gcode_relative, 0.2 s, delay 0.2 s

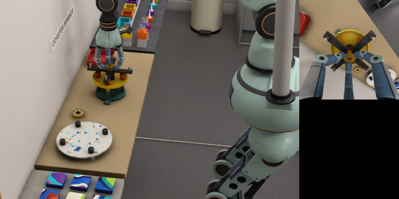R 506 120 921, 1 1 -100, -40 92 0, 23, tips 0 -19 145, 19 12 146, -15 7 145. Base. Camera -41 1542 1840, 22 -79 -57, -96 -28 2

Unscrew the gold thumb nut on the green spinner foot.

G91 G1 X-0.3 Y-0.3 Z0.1 A-0.5 B0.0 C23.1 S7.8
